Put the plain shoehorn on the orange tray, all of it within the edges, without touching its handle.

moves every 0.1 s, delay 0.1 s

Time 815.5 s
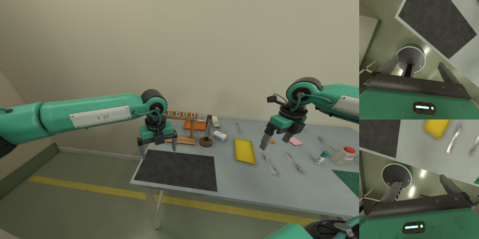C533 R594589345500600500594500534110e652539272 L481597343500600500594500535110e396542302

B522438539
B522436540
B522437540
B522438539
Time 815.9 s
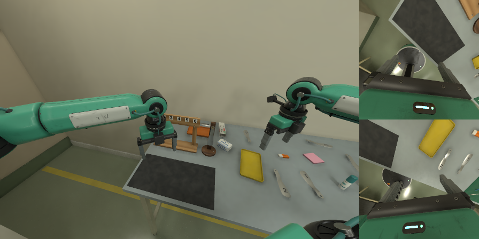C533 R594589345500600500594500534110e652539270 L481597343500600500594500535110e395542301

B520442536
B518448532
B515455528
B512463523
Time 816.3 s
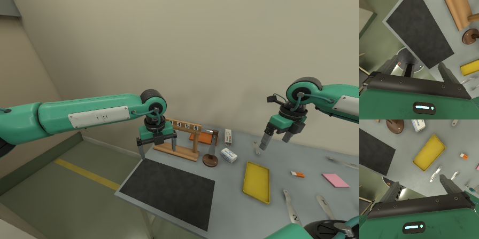C533 R593589345500600500594501534110e652539271 L481597342500600500594500535110e395542301

B509472518
B506482511
hold
hold
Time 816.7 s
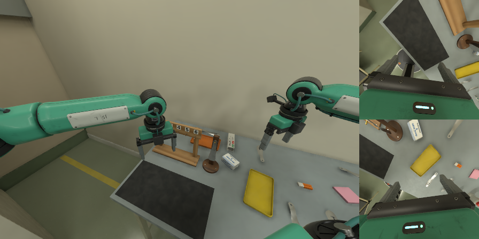C533 R593589344500600500594500534110e653539273 L481597342500600500594500535110e396542301

hold
hold
hold
hold
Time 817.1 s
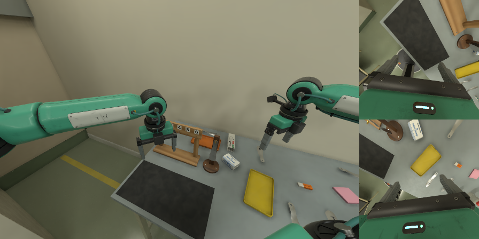C533 R594588345500600500594500534110e654539275 L481597343500600500594500535110e397542302

hold
hold
hold
R493504501502502501460
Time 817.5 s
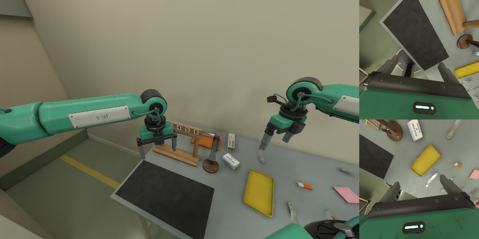C533 R594589345500600500594500534110e654539275 L481597342500600500594500535110e397542302

R487510505505505502460
R481516509508507502460
R476519511510508502500
R471522512512509503500
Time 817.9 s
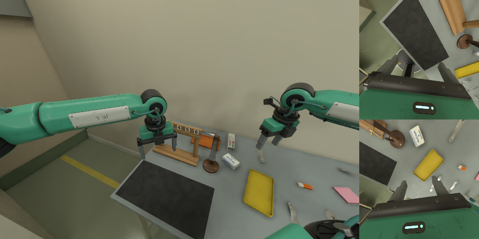C533 R586595349497599510597500526069e654543278 L481597342500600500594500535110e397542302

R468524513513511503500
R468525513514511503500
R469526513514511502500
R469526512514511502500
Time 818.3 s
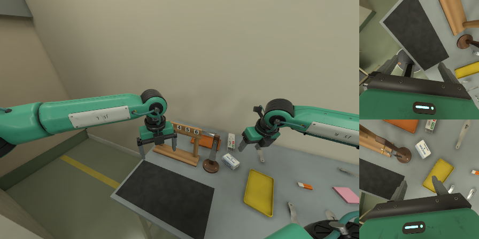C533 R575604354497596527599500512069e653550286 L481597342500600500594500535110e397542302

R469526511515511501500
R470525510515511500500
R471524509514511500500
R472523508514511499500
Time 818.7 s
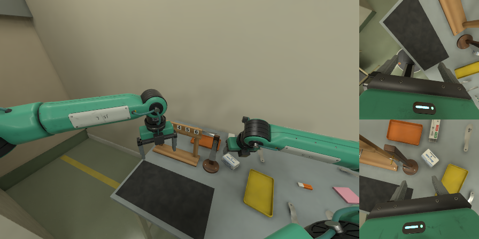C533 R563616360502589546600500496069e649570299 L481597342500600500594500535110e397542302

R472523508515511498500
R473523508515511498500
R476522506514511497500
R480517504511509497500e468536518
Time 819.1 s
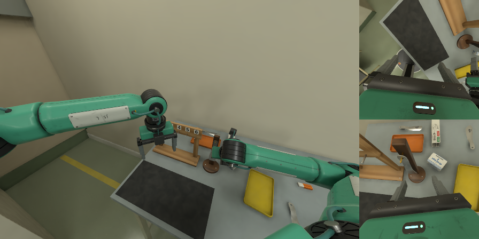C533 R551626364512577562598500480069e636596311 L481597342500600500594500535110e397542302

R483513503509507497500e475520517
R485511503509506497500e480497524
R486511503508506498500e482476533
R488509503507506498500e481464538
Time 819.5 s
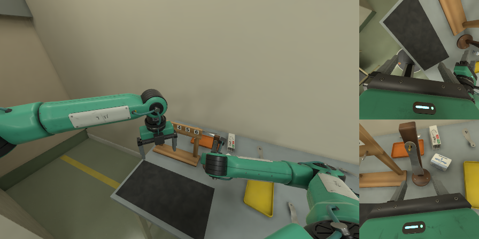C533 R544633366523566571595500468069e623602323 L481597342500600500594500535110e398542302

R491508503507506497500e478464537
R494507502506505497500e479471529
R496506502505504498500e482479521
R499503501503502498500e489488512
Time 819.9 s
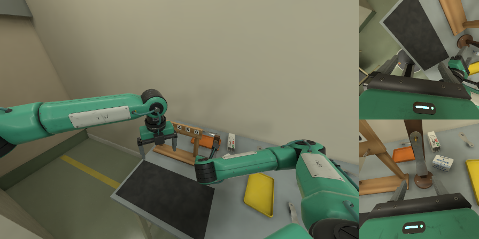C533 R542636368532558575592500461069e615590335 L482597342500600500594500535110e398542302

R500500499501501499500
R500499498
R499499498
hold
hold
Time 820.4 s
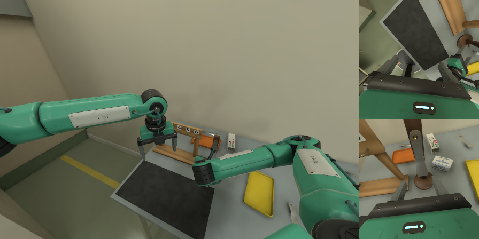C533 R542636368533557575592500460069e613588336 L482597342500600500594500535110e398542302

R499499498
R499498497
hold
hold
R499499499
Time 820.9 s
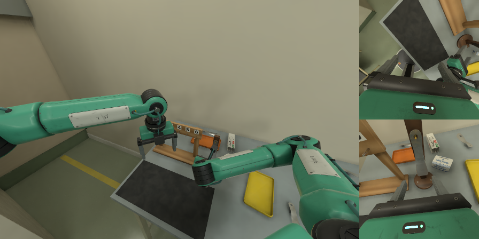C533 R541636368533557575592500460069e613589336 L482597342500600500594500535110e398542302

hold
R501501500
R504507503e504497499
R508512506500500500496e504493499
R511514510e504488500
R511513512501500500496e504487501
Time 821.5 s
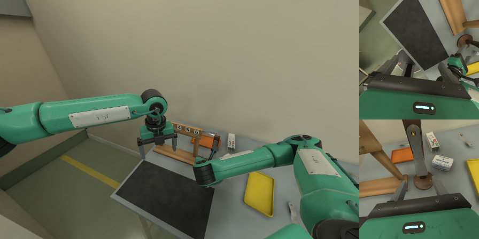C533 R543639369533558575592500460065e614587336 L482597342500600500594500535110e398542302

R511510515e504488500
R510507515500501500496e504492499
R507503511e503495499
R503501506
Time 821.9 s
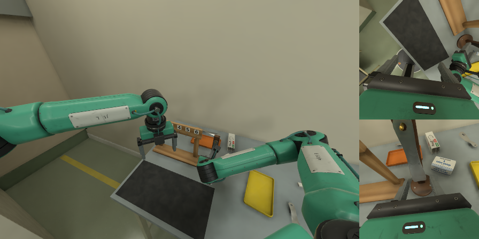C533 R548644376533557575591500459057e617583336 L482597342500600500594500535110e398542302

R501499502
hold
hold
R499499499500500500465
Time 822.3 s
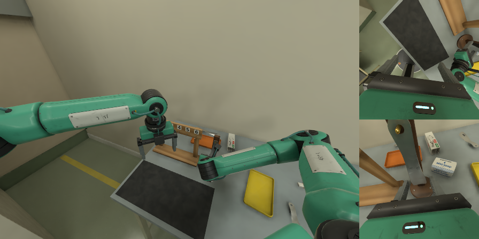C533 R549645378534557575591500459057e617582336 L482597342500600500594500535110e398542302

hold
hold
hold
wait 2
R499497497
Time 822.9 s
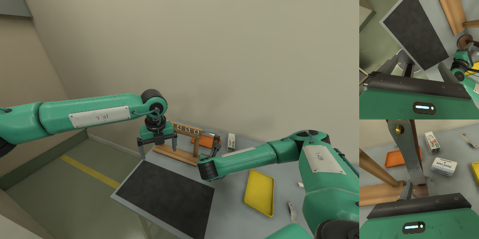C533 R549645378534557575591500459037e617582336 L482597342500600500594500535110e398542302

R497496493
R493494485
R490493478e490498508
R491493475498503501500e487493511
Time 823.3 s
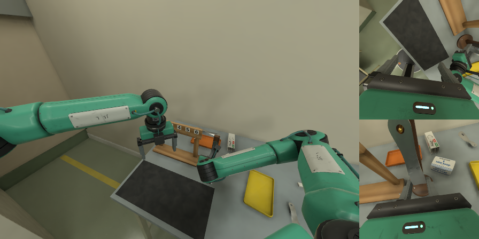C533 R547643374533557575591500459037e616582336 L482597342500600500594500535110e398542302

R494492476495507502500e487488512
R499489476492510504500e492486508
R505484476490511505500e499481503
R513480480489513506500e510476497
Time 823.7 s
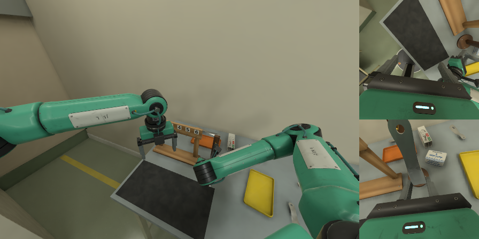C533 R546640364538565566587500450037e612578340 L482597342500600500594500535110e398542302

R519476485489514507500
R524474492489515509500
R527474499489514509500
R528476506490514509500
